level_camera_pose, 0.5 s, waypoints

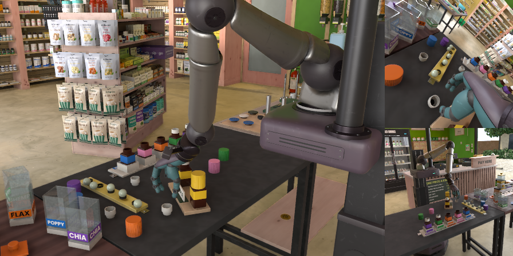R -74 516 1001, 0 100 0, -77 0 64, 44, tips 15 17 124, 24 76 125, 6 76 125, -10 40 66, -22 39 60. Base. Camera 582, 0 30 95, 100 0 0
R481629500500600500423500564044t500500500i500500500m500500500r500500500l500500500 B500500500

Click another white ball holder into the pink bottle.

R481632495500600500422500562044l500501500
